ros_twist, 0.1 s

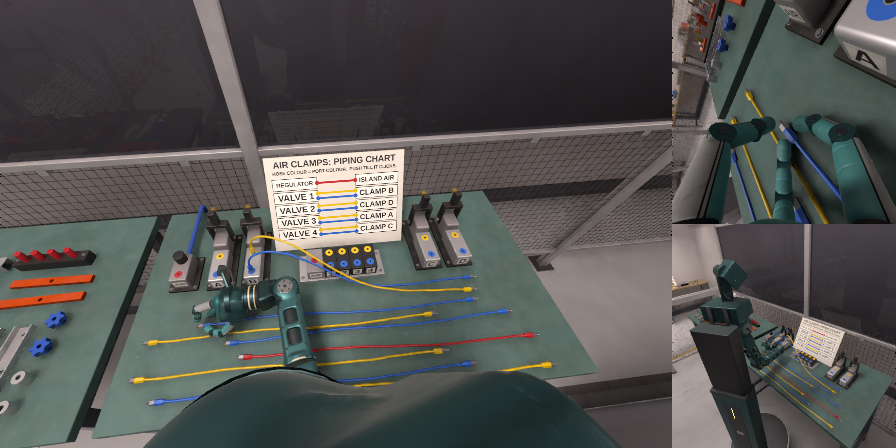R 499 103 29, 33 72 -61, -26 -56 -79, 25, tips 0 -21 152, 18 10 152, -19 11 152. Base. Head -34 51. Camera 93 -43 750, 52 -35 -78, -56 -83 0

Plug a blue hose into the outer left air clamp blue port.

twist: {linear: {x: 0.025, y: -0.015, z: 0.000}, angular: {x: 0.03, y: 0.03, z: -0.05}}
gripper: {position: 0.025}
thumb: {thumb_x: 0.000, thumb_y: 0.000, thumb_z: 0.000}
index: {index_x: 0.000, index_y: 0.000, index_z: 0.000}
middle: {middle_x: 0.000, middle_y: 0.000, middle_z: 0.000}
cmd_vel: {linear: {x: 0.000, y: 0.000}, angular: {z: 0.00}}
head: {pan: 0.00, tilt: 0.00}
